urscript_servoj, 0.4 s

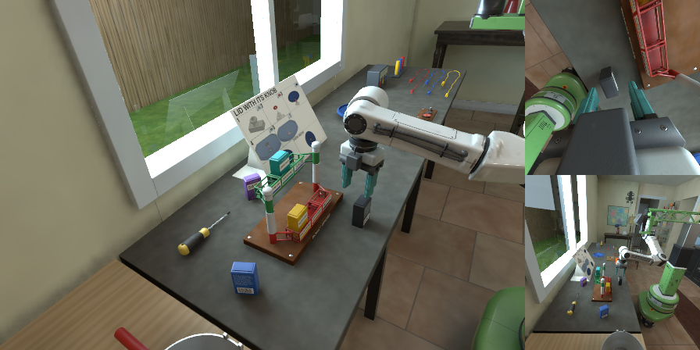R joints -107 63 81 99 -65 -100 -74, 601 371 129, 4 1 -100, 100 -6 4, 55. Torso joints 460. Base. Camera 302 997 622, 61 -58 -54, -73 -67 -10
servoj([-1.8659, 1.1073, 1.4177, 1.7354, -1.1294, -1.7427, -1.2930])
rq_move(105)
set_torso([0.460])
set_base([0.000, 0.000, 0.0000])

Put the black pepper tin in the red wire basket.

servoj([-1.8798, 1.1161, 1.4896, 1.7674, -1.1317, -1.7314, -1.4984])
